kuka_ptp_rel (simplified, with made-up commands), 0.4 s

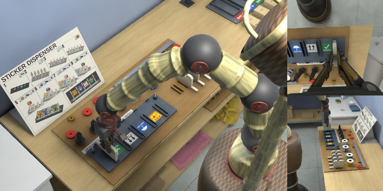R joints -28 13 30 98 -3 34 36, 517 247 111, 7 1 -100, 10 99 1, 11. Torso joints 246. Base. Camera -102 821 1492, 38 -49 -79, -80 -60 -1

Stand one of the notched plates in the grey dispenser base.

PTP_REL {A1 0.34, A2 0.43, A3 0.02, A4 -0.38, A5 0.04, A6 -0.08, A7 -0.37}
GRIP(0.1)
